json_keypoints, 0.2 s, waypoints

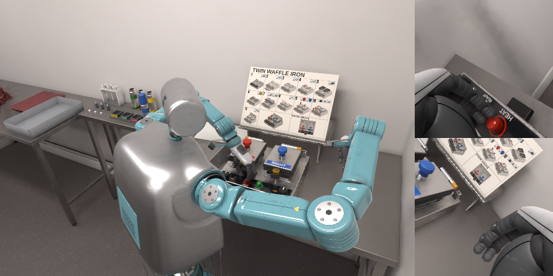R 493 -343 290, 0 0 -100, 77 64 0, 34, tips 15 22 125, 23 71 126, 6 71 125. L 345 -18 113, 1 -3 -100, -20 98 -3, 26, tips 15 -27 124, 24 -67 126, 7 -69 127. Base. Camera -252 -741 909, 43 72 -54, 82 -56 -9
{"right": {"points": [492.7, -343.1, 410.1, 472.4, -360.7, 290.0, 514.0, -325.7, 290.1], "thumb": [15.4, 21.8, 124.5], "index": [23.5, 71.0, 126.0], "middle": [6.4, 71.3, 125.4]}, "left": {"points": [343.5, -14.4, 233.0, 340.3, 4.3, 112.3, 349.5, -40.7, 113.8], "thumb": [15.4, -27.1, 124.1], "index": [23.6, -67.0, 126.0], "middle": [7.0, -69.3, 126.9]}, "base": [0.0, 0.0, 0.000]}

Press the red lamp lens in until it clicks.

{"right": {"points": [493.3, -342.8, 409.7, 472.8, -360.5, 289.6, 514.5, -325.5, 289.7], "thumb": [15.5, 21.7, 124.5], "middle": [6.4, 71.2, 125.4]}, "left": {"points": [343.8, -14.2, 232.9, 340.7, 3.9, 112.3, 349.4, -39.3, 113.6], "thumb": [15.2, -26.6, 124.1], "index": [23.7, -66.2, 125.8], "middle": [5.9, -66.3, 125.1]}, "base": [0.1, 0.0, 0.000]}
